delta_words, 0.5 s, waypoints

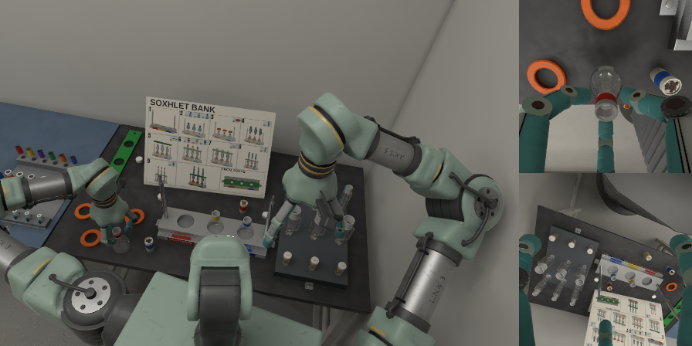R 136 577 410, 0 100 0, -95 0 31, 142, tips 0 -82 147, 71 41 147, -71 41 147. L -315 925 574, 0 100 0, 93 0 36, 37, tips 0 27 147, 22 -13 146, -23 -13 147. Base. Camera 1008, 8 74 67, 99 -10 0

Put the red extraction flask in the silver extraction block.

R right 0 tipaway 0 L right 0 close 31t500485498i487508497m514508497
